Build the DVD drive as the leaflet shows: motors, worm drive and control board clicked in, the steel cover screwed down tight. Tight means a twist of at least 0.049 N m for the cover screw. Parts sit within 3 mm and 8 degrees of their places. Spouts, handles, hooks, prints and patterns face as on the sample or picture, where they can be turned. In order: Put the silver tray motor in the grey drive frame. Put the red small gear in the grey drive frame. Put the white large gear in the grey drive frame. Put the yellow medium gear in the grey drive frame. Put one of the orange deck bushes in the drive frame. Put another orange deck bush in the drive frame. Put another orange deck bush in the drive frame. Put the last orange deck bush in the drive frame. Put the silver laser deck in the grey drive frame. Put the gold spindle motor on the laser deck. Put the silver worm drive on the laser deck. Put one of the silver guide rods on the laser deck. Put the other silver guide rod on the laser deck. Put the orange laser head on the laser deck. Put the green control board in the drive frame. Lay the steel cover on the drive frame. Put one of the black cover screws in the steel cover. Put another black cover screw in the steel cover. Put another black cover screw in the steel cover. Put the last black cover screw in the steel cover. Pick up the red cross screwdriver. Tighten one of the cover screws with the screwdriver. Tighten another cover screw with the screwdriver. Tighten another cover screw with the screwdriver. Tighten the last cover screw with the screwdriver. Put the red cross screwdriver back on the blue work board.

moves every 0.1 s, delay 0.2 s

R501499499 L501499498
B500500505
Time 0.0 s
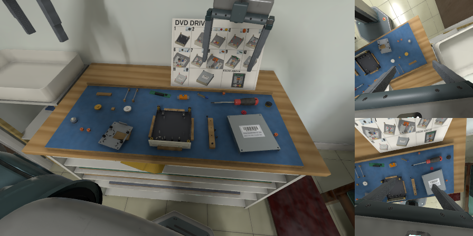C550 R538567360500600500592500461128e599511301 L401551372500600500408500538128e361503299

B500500518
B500500536
B500500551
B500500561
B500500566
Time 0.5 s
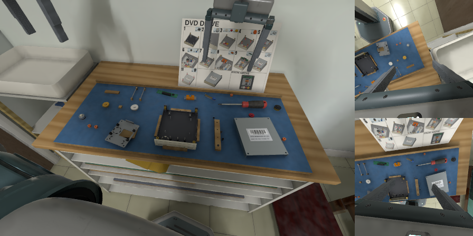C550 R538567360500600500592500461128e600511299 L401551372500600500408500538128e362503302

R501499498 B500500566
B500500559
B500500546
B500500530
hold
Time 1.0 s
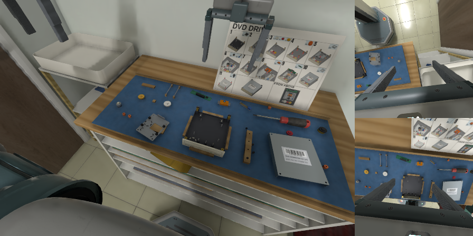C550 R538567360500600500592500461128e601511299 L401551372500600500408500538128e363503302

hold
L501498499
hold
hold
hold
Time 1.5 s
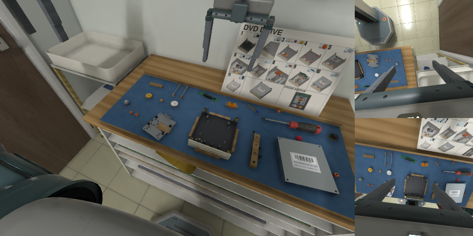C550 R538567360500600500592500461128e599511301 L401551372500600500408500538128e361503299

hold
hold
hold
L501499499
L501499500501500500500
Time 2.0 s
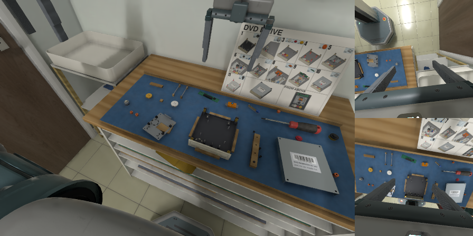C550 R538567360500600500592500461128e599511301 L401551372500600500408500538128e361503299

L503500502502501499500
L505500503504501499500
L507501505505501498500e499500499
L508501507506501498500e499500498
L510501510508502497500e499499497
L512501512509503496500e499500497
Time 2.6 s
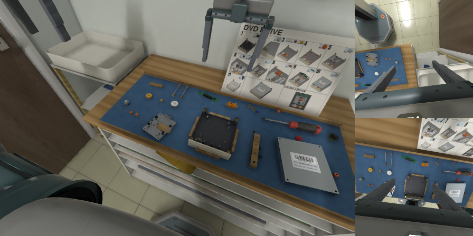C550 R538567360500600500592500461128e599511301 L402552374501600503408500539128e361504299

L514500514511503496500e498501496
L516500515512503495500e497502496
L519499516513504495500e497502496
L522498517514505494500e496502495
L524496518515505493500e496503494
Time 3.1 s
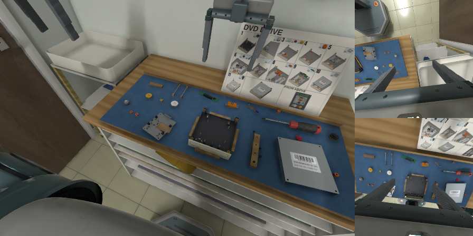C550 R538567360500600500592500461128e599511301 L407552380507598516409499542128e360504297

L526494519516506492500e495504494
L529492519517506491500e495504493
L532490518518507491500e494505493
L534487517520508490500e494506492
L536484516521508490500e493507491
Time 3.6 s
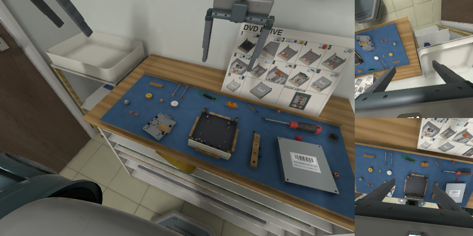C550 R538567360500600500592500461128e599511301 L417551387518592535413499549128e358505294

L537480515522509490500e493507491
L538476514523510489500e493507491
L536472513525511490500e493507491
L534468512526511490500e492508490
L530463511529511492500e492508489
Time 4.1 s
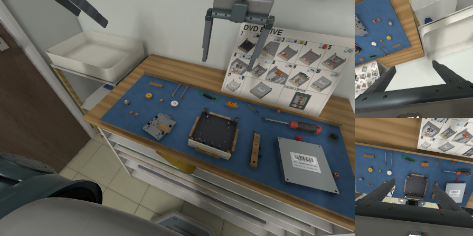C550 R538567360500600500592500461128e599511301 L431545395535575556419494558128e356506291

L524458511532511494500e492508487
L516453512535512498500e492508487
L507449512539512502500e492508485
L498448510542511507500e492508484
L491449507544511512500e492508483
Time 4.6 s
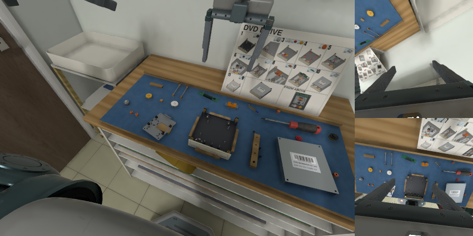C550 R538567360500600500592500461128e599511301 L440532400549548573426478564128e353509285

L487453501544510516500e493507483
L486459496543510519500
L487467489541510522500
L491476482540512523500
L495485476538513524500e492516487
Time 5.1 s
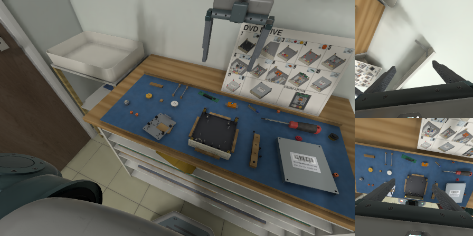C550 R538567360500600500592500461128e599511301 L436512403557508582445430545128e350511278

L500494470537515524500e490523490
L507504465535517523500
L514514461534519523500e490532500
L522523457533521522500e490536505
L529530454532524520500e492540514
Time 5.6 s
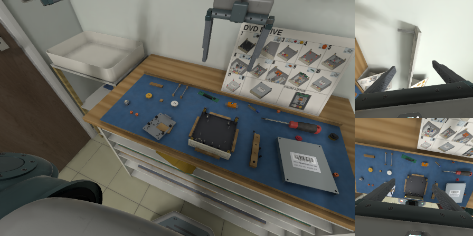C550 R538567360500600500592500461128e599511301 L435507394570490570475404512128e347517272

L535536453530526519500e494542521
L538540453528527518500e497544528
L540543454527527519500e500541532
L541546455526528519500e504538538
L540550456525528520500e507532540
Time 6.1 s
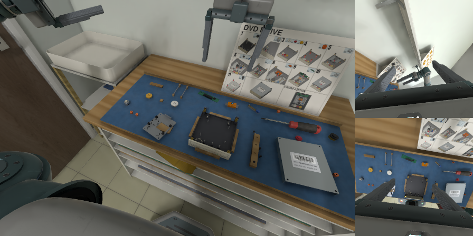C550 R538567360500600500592500461128e599511301 L447520376593489536501405470128e343532276

L537553458525528520500e509528541
L532555461524527521500e512524543
L527556465524527522500e514519543
L522557469524526523500e515515542
L517558474523526523500
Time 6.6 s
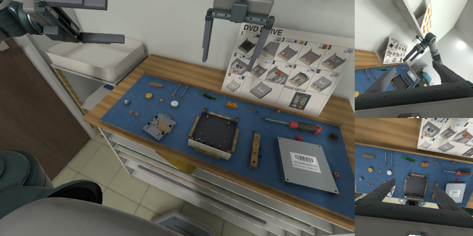C550 R538567360500600500592500461128e599511301 L461541360600509499507422438128e345545290

L511557480522525524500
L506554486522524524500e520504540
Re499499501 L500551492521522525500e520498537
L495547497521520525500e521495535
Re498502501 L490544502521519526500e520491533
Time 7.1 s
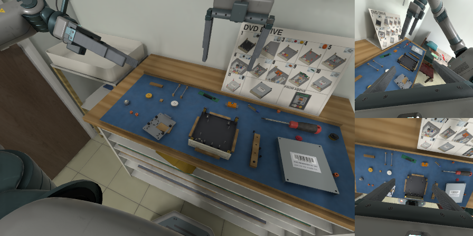C550 R538567360500600500592500461128e599511301 L467563351587543475502447415128e352550305

L486540507521519527500e522486532
L483533513519517526500e520486529
L481526516517515525500e520485527
L479521518516513524500e519485524
L478515520516511523500e518483521
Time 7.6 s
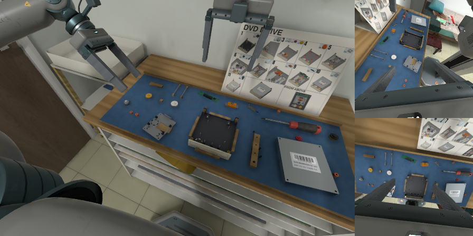C550 R538567360500600500592500461128e599511301 L463580353559575472493470405128e359546317

L478510521515510521500e517481518
L478506522514509520500e516481516
L479502522513507519500e515481514
L479499521512506518500
L481496519511505517500
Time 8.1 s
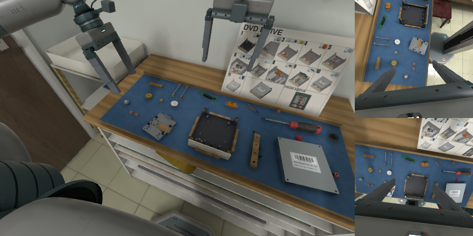C550 R538567360500600500592500461128e599511301 L454585362531593482485486402128e365540325

L482495517510504515500
L484494516509504513500e510487508
L486493514507503511500e508488506
L489493511506502509500e508487505
L491493508505501508500
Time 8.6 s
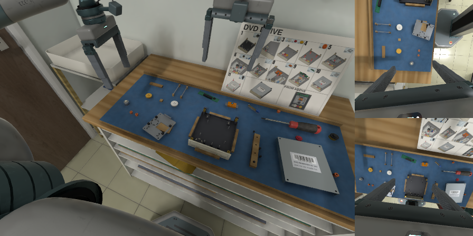C550 R538567360500600500592500461128e599511300 L446585369510599494480496402128e369535328

L493494506504501506500
hold
L498497501
L500498500501500501500
hold
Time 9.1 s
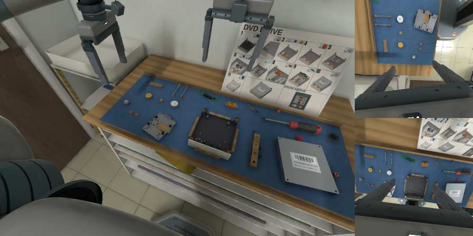C550 R538567360500600500592500461128e599511301 L443583372501600499478500402128e371531329

hold
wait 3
L501498497
hold
hold
hold
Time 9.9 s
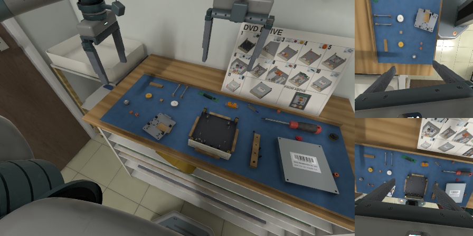C550 R538567360500600500592500461128e599511301 L443582373500600500478500402128e372531330

hold
R509504494500501500460 L500506499500502500460
R520509490500501500460 L501516499500504500460
R536518483500502500460 L501532499500507500460
R548524478500503500460 L502545499500509500460
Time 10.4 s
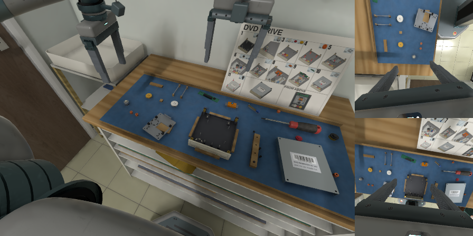C550 R538567359500600500592500461116e599511300 L443583372500600500478500402110e372531330

R557529474500504500460 L501556499500511500460
R560530472500505500476 L501560498500511500476
R561531472500504500500e553520468 L500557498500510500500e499516502
R561531472500504500500e550519466 L501551498500508500500
R561532471500504500500 L501540499
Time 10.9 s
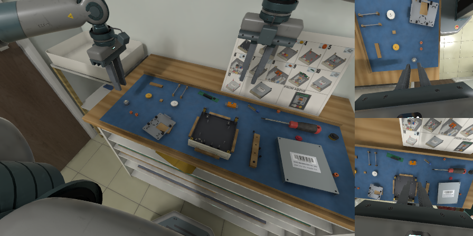C550 R558578351500600500590500457024e617517292 L443602373500600499465499406024e370537330

R561532471500505500500 L501529499
R561532471499505500500 L501516499
R561531472499505500500 L500507499
R561532472499504500500
R561531472500504500500e535521456
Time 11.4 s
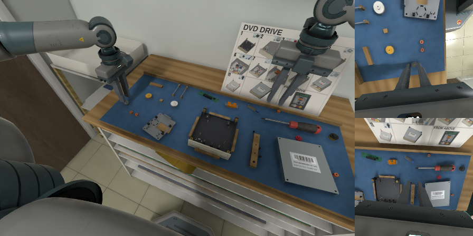C550 R582590341500600500587500451024e636525278 L443616373500600499460499408024e370541331

R561532472500504500500e532519455
R559533473500504500500
R549540477500503500500
R537546482500503499500
R522543489
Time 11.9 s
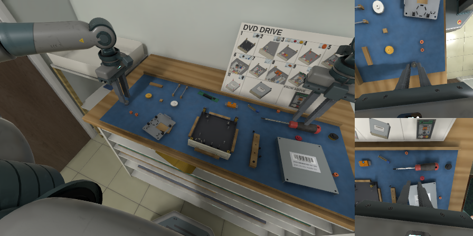C550 R603602332500600500585500447024e650533260 L443617373500600499460500408024e370542331

R511534494
R504520497
hold
hold
hold
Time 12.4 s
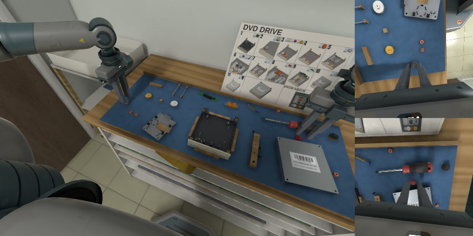C550 R613617327500600500583500445024e655542253 L443617373500600500460500408024e370542331

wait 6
R500499498 L500503498
L500507498
L500509498
R500499499 L500508498
hold
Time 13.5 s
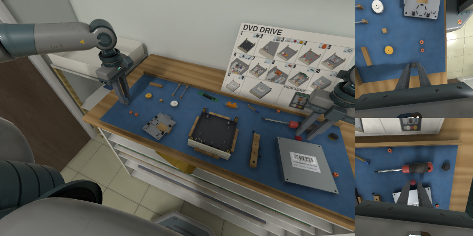C550 R613618327500600500583500445024e655542253 L443617373500600500460500408024e370542331

L500502499
hold
R500499499 L500500499501500500476
L500499499
hold
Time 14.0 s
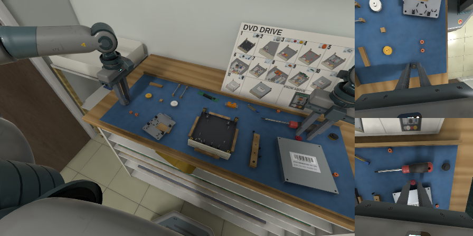C550 R613618327500600500583500445024e655542253 L443620373500600500460500408024e370543331

L500499499500500500500
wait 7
R499505500 L499494499
R499510500 L499486499
R498513500 L500472499
R499512500 L503461497
